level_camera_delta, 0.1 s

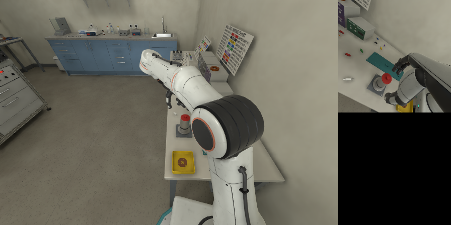R 59 452 545, 1 100 1, 100 -1 -3, 83, tips 21 14 177, 34 118 178, 9 118 178, -14 57 93, -31 56 84. Camera 682, 0 68 73, 100 0 0

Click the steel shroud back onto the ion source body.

R487487500500499501499t500500500i500500500m500500500r500500500l501499500
